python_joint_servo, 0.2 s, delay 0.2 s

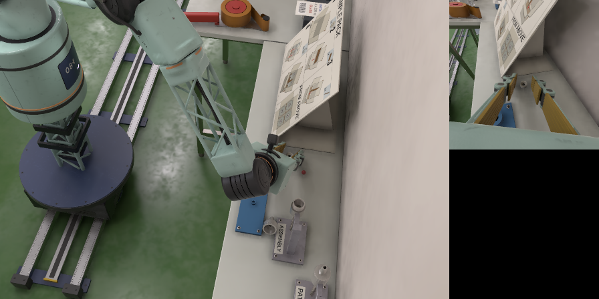R joints 32 63 82 57 64 39, 889 -239 34, 28 72 -64, 93 -36 0, 44. Torso joints 174. Camera 850 -1036 1172, -10 56 -82, 98 18 0
arm.servo_j([0.561, 1.095, 1.437, 0.996, 1.113, 0.674])
arm.gripper.move(0.044)
torso.move(0.174)

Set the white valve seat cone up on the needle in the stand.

arm.servo_j([0.560, 1.094, 1.437, 0.997, 1.112, 0.674])
arm.gripper.move(0.009)
